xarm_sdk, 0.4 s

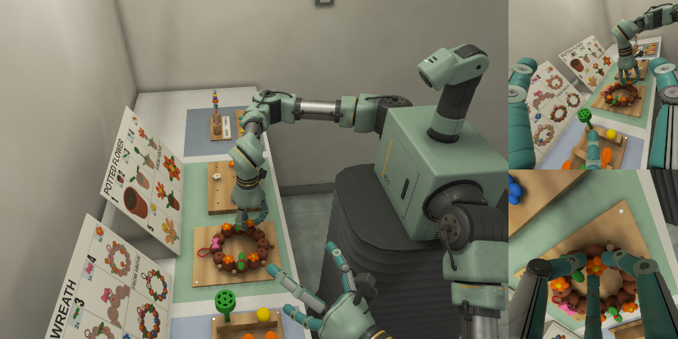R 475 -73 58, 0 0 -100, -45 89 0, 23, tips 0 -18 146, 18 10 146, -17 10 146. L 407 291 294, 52 -85 -7, -82 -52 23, 142, tips 0 82 147, 71 -41 147, -71 -41 147. Base. Camera 515 683 871, -6 -77 -63, -100 9 -1
right.set_servo_cartesian([474.6, -73.2, 57.5, -179.9, 0.1, -152.9])
right.set_gripper_position(135)
right.move_thumb(0.0, -18.2, 145.8)
right.move_index(17.6, 9.9, 146.2)
right.move_middle(-16.9, 9.9, 146.4)
left.set_servo_cartesian([406.7, 290.9, 293.8, 107.0, -76.3, 14.7])
left.set_gripper_position(850)
left.move_thumb(0.0, 82.0, 146.6)
left.move_index(71.1, -41.0, 146.5)
left.move_middle(-71.1, -41.0, 146.5)
base.move(0.0, 0.0, 0.0)

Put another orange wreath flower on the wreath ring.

right.set_servo_cartesian([473.6, -73.6, 69.3, -179.9, 0.0, -152.9])
right.set_gripper_position(170)
right.move_thumb(0.0, -21.5, 146.1)
right.move_index(20.7, 11.9, 146.8)
right.move_middle(-20.1, 11.7, 146.8)
left.set_servo_cartesian([406.6, 290.9, 293.9, 107.2, -76.3, 14.5])
base.move(0.1, 0.0, 0.0)
